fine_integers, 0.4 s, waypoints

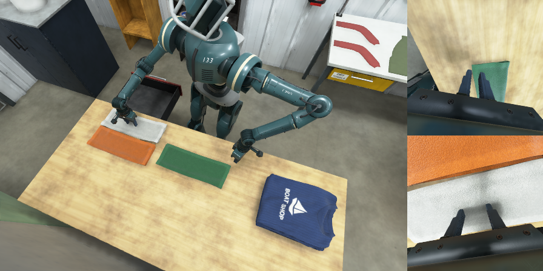R 463 -302 835, 1 0 -100, 36 -93 0, 49. L 258 378 921, 17 0 -98, 98 0 17, 17. Base. Camera 652 517 1936, -34 -32 -88, -65 76 -3
46275,-30158,83531,-30889,-5711,-166,4904,25756,37763,92132,21333,21244,1806,1703,0,0,0

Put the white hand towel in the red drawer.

46259,-30112,82095,-30891,-5710,-169,4904,25768,37759,92154,21333,21244,1807,1703,-3,-10,0
